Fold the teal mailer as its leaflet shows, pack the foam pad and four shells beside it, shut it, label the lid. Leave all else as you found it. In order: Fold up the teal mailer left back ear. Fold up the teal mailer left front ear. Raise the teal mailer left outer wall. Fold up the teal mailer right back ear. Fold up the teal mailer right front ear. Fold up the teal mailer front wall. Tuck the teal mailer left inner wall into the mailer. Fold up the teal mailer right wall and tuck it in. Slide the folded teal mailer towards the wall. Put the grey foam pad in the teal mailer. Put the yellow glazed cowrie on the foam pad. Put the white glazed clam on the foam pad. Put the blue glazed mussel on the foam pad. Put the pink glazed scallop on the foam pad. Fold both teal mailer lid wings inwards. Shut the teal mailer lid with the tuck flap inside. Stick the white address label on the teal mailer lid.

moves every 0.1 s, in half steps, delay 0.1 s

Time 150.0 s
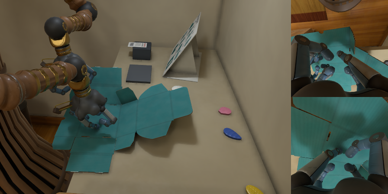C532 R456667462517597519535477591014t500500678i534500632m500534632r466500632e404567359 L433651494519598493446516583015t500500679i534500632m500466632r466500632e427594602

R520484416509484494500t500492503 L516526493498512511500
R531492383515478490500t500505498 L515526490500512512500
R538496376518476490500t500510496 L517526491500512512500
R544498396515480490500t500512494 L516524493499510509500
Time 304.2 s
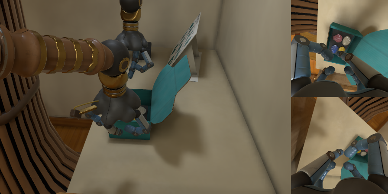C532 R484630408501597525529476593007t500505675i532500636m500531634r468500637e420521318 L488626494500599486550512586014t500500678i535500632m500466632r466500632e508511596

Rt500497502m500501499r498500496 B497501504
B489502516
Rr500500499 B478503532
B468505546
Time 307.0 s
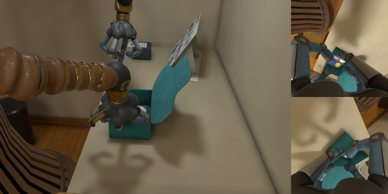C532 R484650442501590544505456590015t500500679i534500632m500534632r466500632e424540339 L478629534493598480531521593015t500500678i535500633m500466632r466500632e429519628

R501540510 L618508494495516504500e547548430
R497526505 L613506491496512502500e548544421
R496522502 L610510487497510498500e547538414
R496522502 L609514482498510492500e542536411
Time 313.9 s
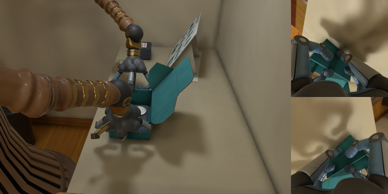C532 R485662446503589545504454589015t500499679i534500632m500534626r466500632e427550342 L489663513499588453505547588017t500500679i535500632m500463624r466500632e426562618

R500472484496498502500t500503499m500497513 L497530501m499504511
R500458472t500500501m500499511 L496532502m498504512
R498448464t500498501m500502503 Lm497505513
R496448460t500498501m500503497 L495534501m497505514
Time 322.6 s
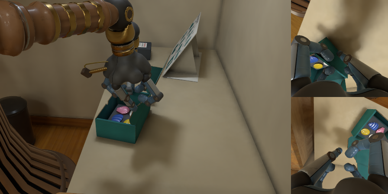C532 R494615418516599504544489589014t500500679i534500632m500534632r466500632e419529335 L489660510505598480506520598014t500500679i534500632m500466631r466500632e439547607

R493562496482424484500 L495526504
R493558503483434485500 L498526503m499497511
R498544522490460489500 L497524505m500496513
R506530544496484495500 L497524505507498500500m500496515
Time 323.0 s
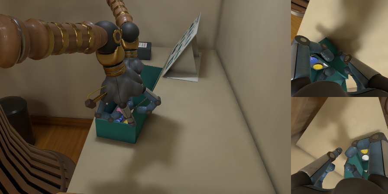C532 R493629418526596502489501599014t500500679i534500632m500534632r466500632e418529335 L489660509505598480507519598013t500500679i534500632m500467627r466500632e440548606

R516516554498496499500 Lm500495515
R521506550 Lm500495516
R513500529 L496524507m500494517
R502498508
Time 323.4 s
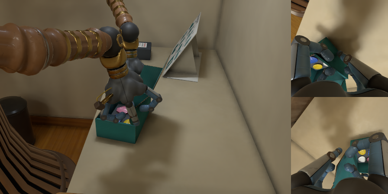C532 R497633428528596502482503598014t500500679i534500632m500534632r466500632e428535340 L489660509505598481506519598013t500500679i534500632m500467627r466500632e440548606

Lm499493518
hold
R492498505504502500500
R476496513514508504500 Lm500493516
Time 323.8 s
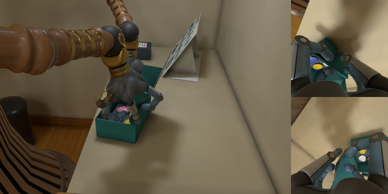C532 R497633429528596502482503598014t500500679i534500632m500534632r466500632e429535340 L489660509505598481506519598013t500500679i534500632m500467628r466500632e439548606

R457492521522516506500
R450490528525520506500 Lm500493516
R453492535521522501500t500502498 Lm500493516
R464494544509526494500
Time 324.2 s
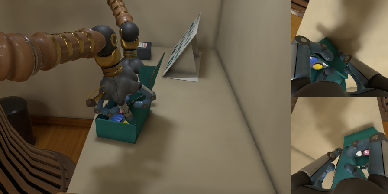C532 R489632433526596513493489599015t500500679i534500632m500534632r466500632e420540337 L489660510505598480506519598014t500500679i534500632m500467628r466500632e439548606

R479494550500532488500t500501499
R496492553494538482500
R511490551493542484500 Lm500492516
R529492545495538492500
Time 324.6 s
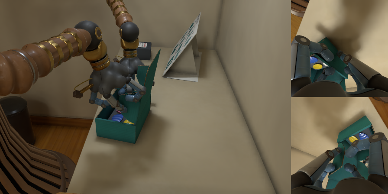C532 R485630443536593508515485598016t500498680i534500632m500534632r466500632e420555341 L489660510505598480506519598014t500500679i534500632m500466628r466500632e439548606

R542494539498530499500t500503498
R548498533500524504500
R551502528500520507500t500504498
R554508523496516507500
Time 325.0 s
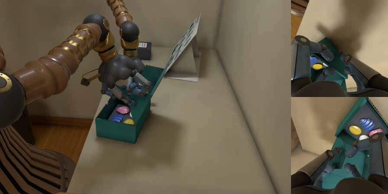C532 R493629450538592498538486591016t500498679i534500632m500534632r466500632e434568353 L489660510505598480506519598014t500500679i534500632m500466629r466500632e439548606

R552516518495510504500t500504498
R550524514496506502500
R549528508496504502500
R545534504
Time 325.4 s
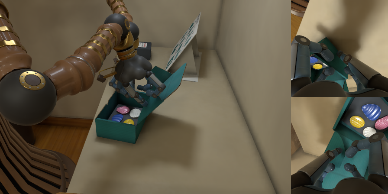C532 R504633454533594492547490588014t500501678i534500632m500534632r466500632e445571362 L489660510505598480506519598015t500500679i534500632m500466629r466500632e439548606

R537534501 Lm499494516
R521520501
hold
Rt500500501
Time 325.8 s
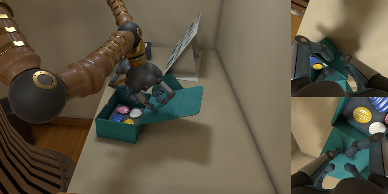C532 R512639454532594491548492587013t500502678i534500632m500534632r466500632e448572365 L489660510505598480506519598014t500500679i534500632m500466629r466500632e439548606

hold
R491494499501498498500t500499501
R466474494502496497500t500504497 Lm500494516
R443456489503494495500t500496501
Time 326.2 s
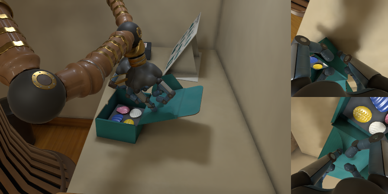C532 R511638454533594492547491588012t500503678i534500632m500534632r466500632e447572364 L489660510505598480506519598014t500500679i534500632m500466629r466500632e439548606

R432448489505492496500e463480461
R429452485t500495502e463480461
R431466475501500505500t500497501e464482467
R432480466501504514500
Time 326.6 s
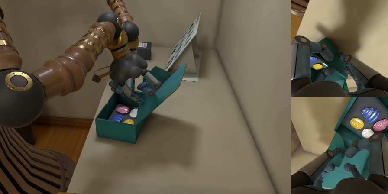C532 R498628451537593496543487589015t500500679i534500632m500534632r466500632e439569356 L489660510505598480506519598014t500500679i534500632m500466629r466500632e439548606

R432488459499506521500t500500501
R440484448499512521500t500501500
R469464428507526519500
R495446408514540515500
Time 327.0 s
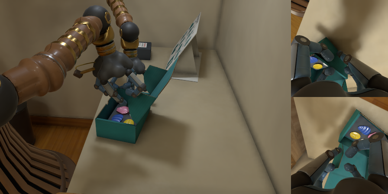C532 R483624442525597495549492587016t500499679i534500632m500534632r466500632e429566349 L489660510505598480506519598014t500500679i534500632m500466629r466500632e439548606

R505438398518544513500
R507442404517542510500e420472466
R506452424514534508500e446442465 Lm499494516
R504466451509524505500e469446474
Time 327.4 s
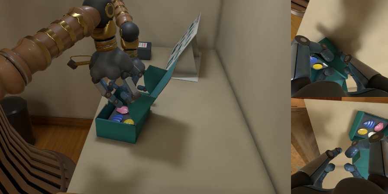C532 R483612421516599501573487567015t500500679i534500632m500534632r466500632e409561340 L489660510505598480506519598014t500500679i534500632m500466629r466500632e439548606

R502484478
R499496495
hold
R499500502500500500500
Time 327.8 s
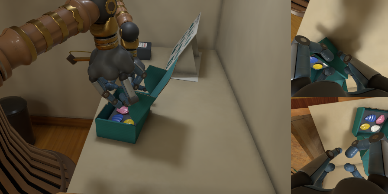C532 R484608415514599504580487558015t500500679i534500632m500534632r466500632e405554337 L489660510505598480506519598014t500500679i534500632m500466629r466500632e439548606

R499500502
Lm500494516
hold
R501498503
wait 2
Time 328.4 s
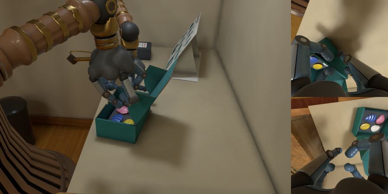C532 R484608415514599504580487558015t500500679i534500632m500534632r466500632e405554337 L489660510505598480506519598014t500500679i534500632m500466629r466500632e439548606

hold
Rt500491504i503500507m500502507r498500508
Rt500460512i516500530m500516530r484500531
Rt500422510i547500546m500546546r453500546
Rt500409499i567500538m500567538r432500538
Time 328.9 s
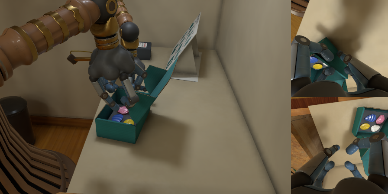C532 R484608415514599504580487558045t500477687i541500651m500541651r459500652e405554337 L489660510505598480506519598014t500500679i534500632m500466629r466500632e439548606

Rt500429489i555500518
hold
Ri514500498m501514498r487499498
hold
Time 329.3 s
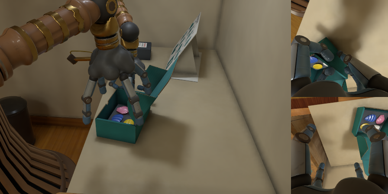C532 R484608415514599504580487558191t500392680i603500680m500603680r396500681e405554337 L489660510505598480506519598014t500500679i534500632m500466629r466500632e439548606

hold
Rt500504500i500500499m500500499r499500499
Rt500516504i485500504m500485504r515500504 Lm499494516
Rt500529507i481500505m500481505r519500505
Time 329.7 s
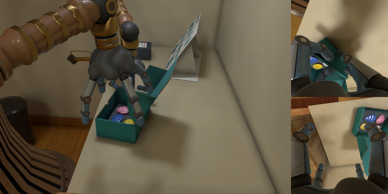C532 R484608415514599504580487558195t500393680i608500679m500608679r392500679e405554337 L489660510505598480506519598014t500500679i534500632m500466629r466500632e439548606

Rt500529507i481500505m500481505r519500505
Rt500522503i481500503m500481503r519500503
Rt500512500i481500502m500481502r519500502
Rt500508499i481500501m500481501r519500501
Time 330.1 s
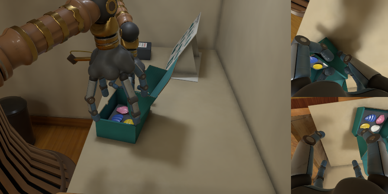C532 R484608415514599504580487558139t500426687i585500685m500585685r415500685e405554337 L489660510505598480506519598014t500500679i534500632m500466629r466500632e439548606

Rt500508498i482500500m500482500r517500500
Rt500509498i486500499m500486499r513500499
Rt500511497i489500499m500490499r510500499
Rt500512496i492500498m500492498r508500498
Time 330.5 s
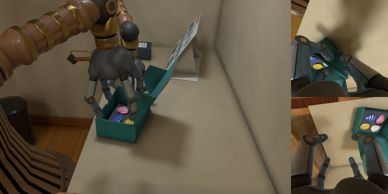C532 R484608415514599504580487558108t500436684i564500685m500564685r435500685e405554337 L489660510505598480506519598014t500500679i534500632m500466629r466500632e439548606

Rt500512495i493500498m500493498r507500498
R501494503t500511496i486500495m500486495r515500495 L497522505
R518466513500500504500t500502498i493500496m500493496r507500496 L497508505m500494516e510494483
R539436528500502507500 L496492507506502501500e511480490
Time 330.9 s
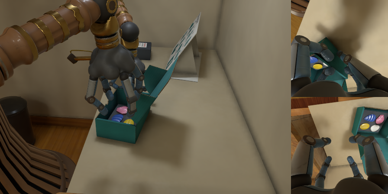C532 R484607415513599504580487558082t500451679i552500681m500552681r447500681e405554337 L489660510505598481506519598014t500500679i534500632m500466630r466500632e439548606

R559434542500502507500 L493484508501506503500m500494514e503484502
R568448550500502507500r499500499 L486482508492512505500m500494511
R572458555499502509500 L474488512482524510500m500495508
R573466558499502509500e612438542 L466496517476530513500m500501498
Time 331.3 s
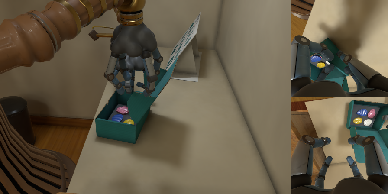C532 R498594424507600504582492557084t500448679i551500679m500551679r448500679e426546341 L487656511500597476512524596020t500500679i534500632m500460646r466500632e439545609

R575474562500502507500e607424548 L474508512483520509500m500504491
R578478561500502507500e598446554 L484518504493508503500m500505490
R579484559500502507500 L490526497m500504493
R578490561500502507500 L495528497m500502494
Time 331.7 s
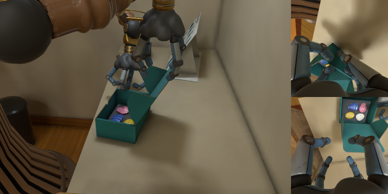C532 R515589438499600503583499556084t500448679i551500679m500551679r448500679e450533351 L482659513492594467523534591017t500500679i534500632m500464638r466500632e433551615

R576496564500502507500 L497528498m500502495
R576500567500504507500e580492581 L496532500
R576506567500504507500e575492585 L496526502m500502501
R575512566500502507500e568500588 Lm500502506
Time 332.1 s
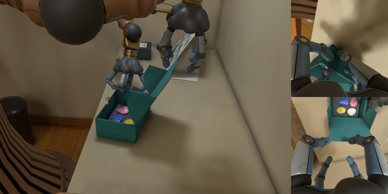C532 R532588451492600504584505554084t500448679i551500679m500551679r448500679e469531368 L482662511491594466523535591016t500500679i534500632m500464625r466500632e433554614

R572522567500502507500e564504592 L499520506m500503508
R568528565500502507500e559508596 Lm500503509
R552528550499502506500e543510580 Lm499503510
R533526534498502503500e525510555 Lm499504510
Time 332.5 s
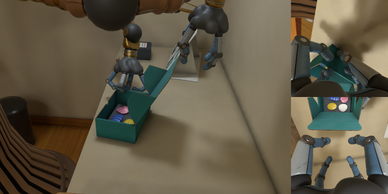C532 R548593466484599504584512553084t500448679i551500679m500551679r448500679e483531388 L482662511491593465523536590017t500500679i534500632m501464626r466500632e433555614

R516516517500502500500e513506529 L496520507m498504511
R502506504e504506509 Lm498505511
Lm498505511
Lm498504512
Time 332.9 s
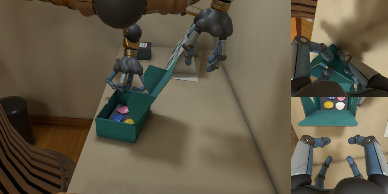C532 R551596469482598504585513552084t500448679i551500679m500551679r448500679e486532396 L482662511492593465523536590015t500500679i534500632m500465627r466500632e433554614

R499502502
R496522502 L498524508507498500500m498503512
R493544503 L498526508510498499500m498502513
R492556502 L499526506510500499500
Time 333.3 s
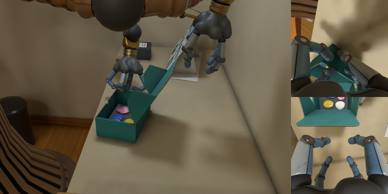C532 R550599469483598504585513552084t500448679i551500679m500551679r448500679e486533395 L482661511492594466523535591014t500500679i534500632m500466628r466500632e433554614

R486552503e496526500 L499528506510500499500m498502514
R469524509e493510489 L498528508510498499500m498501514
R450496514 Lm498501515
R441484516 Lm498500515
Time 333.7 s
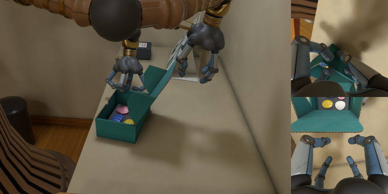C532 R546607470483598504585513552084t500448679i551500679m500551679r448500679e484538394 L482661511493594468523533592013t500500679i534500632m500467628r466500632e434553613

R440484515
R441484516
R441486516
R439488517500498500500e492500486
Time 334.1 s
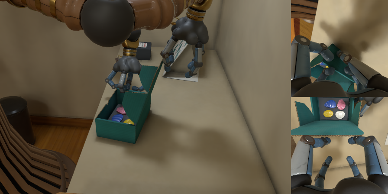C532 R533604473484599504585512551084t500448679i551500679m500551679r448500679e481539388 L482661511493594468523533592013t500500679i534500632m500467629r466500632e434553613

R440492515499498497500e490498482 Lm498499514
R439492517e490502485
R439494517498500499500e494506491 Lm497499515
R439496517498500499500i501500499e494506491
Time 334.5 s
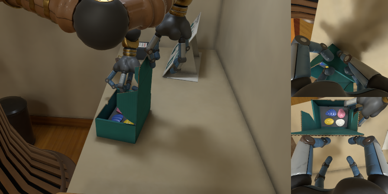C532 R519602476486599504585510552084t500448679i551500679m500551679r448500679e479539383 L482661511493594468523533592014t500500679i534500632m500466629r466500632e434553613

R439500517499500497500e494506491
R441504516e494508494
R441508516500500500500 Lm497498515
R439510517499500497500i501499500
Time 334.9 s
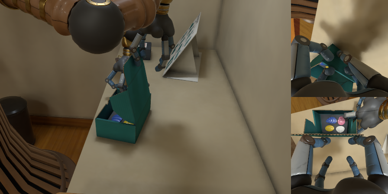C532 R506602479488599503585508552084t500448679i551501678m500551679r448500679e477540381 L482661511493594468523533592014t500500679i534500632m500466629r466500632e434553613

R441510516
R465506512i501499501
R488502504 Lm498498515
hold
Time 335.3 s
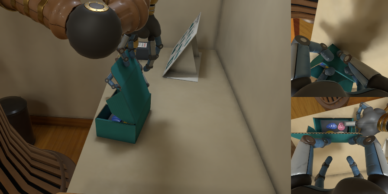C532 R497604482490599502585507552081t500450678i551501678m500551679r448500679e476543380 L482661511494594467524533591014t500500679i534500632m499466629r466500632e434553613

Rt500497501
R493502503500500500500t500496501i503498501 Lm499498515
R472510511
R453520520500502500500t500495501
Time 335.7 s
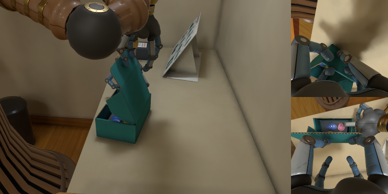C532 R496605482490599503585507551081t500451678i551501679m500551679r448500679e475543380 L482661511494594467524533591015t500500679i534500632m499466629r466500632e433553614

R458542519501502503500e499524509 Lm500499515
R476562509501500505500t500495501
R502570501504500516500t500495501i505498501
R516566496507500527500t500499500
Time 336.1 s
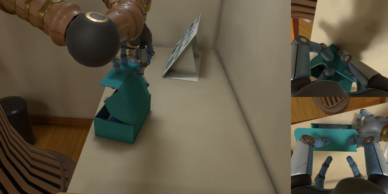C532 R489614484487599504585510551085t500446679i549501678m500551679r448500679e475548381 L482661511495594467524533591015t500500679i534500632m499465629r466500632e433553614

R515544495504500521500t500502500i506498502 Lm501499514
Ri503501501
R502504501t500504499i496502499m500495499r504500499 Lm500499514
Rt500502499i497502499m500500499r500501500 Lm500500514
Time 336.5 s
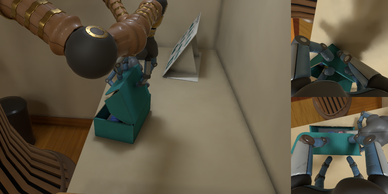C532 R491621484474596506584519551085t500446679i555498680m500551679r448500679e473555382 L482661511494594467524533591015t500500679i534500632m500465629r466500632e433553614

R503502499500500500500
R509500496503502507500t500502500i497502499m500503500
R516500496504502512500r499500500 L497526505508500502500
R518500494504502516500i496502499 L497506510503502502500
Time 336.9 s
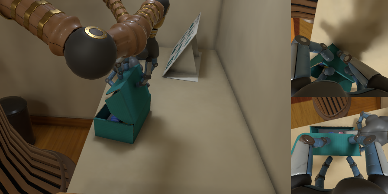C532 R492620483471595508583521551084t500448679i554499679m500551678r449501679e473556382 L482661511493594468523533591015t500500679i534500632m500466629r466500632e434553613

R518500494505502519500i496502500 L494482517499504502500m500499514e498486511
R518498494506504518500 L477468535493504503500m500499511
R515498495505504515500i495502500 L454460545486502503500
R507498497502502508500 L441464544480486498500m500501493
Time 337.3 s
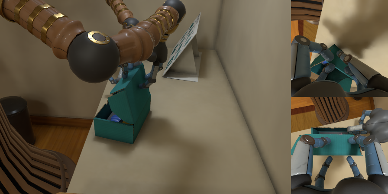C532 R496620482458590512580531551084t500448679i553499679m500552679r448500679e473558383 L479656516490593464525538589016t500500679i534500632m500465643r466500632e431551618

L436480532476468490500m500501489
Ri496502499 L446494512476460486500e405534576
Ri496502499 L460502492479458485500m500500495
Rt500499500 L468506483483458485500
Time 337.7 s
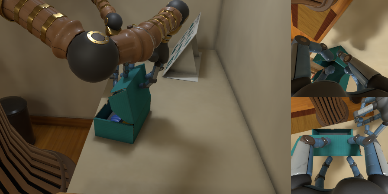C532 R495620482456589513580533551083t500449679i552500679m500552679r448500679e473559384 L468652520508585449508551586014t500500679i534500632m500466633r466500632e412554637

L468508483483458485500
L469506486482458484500
L471506487482458484500e373614493
L472506485483458482500e381602480
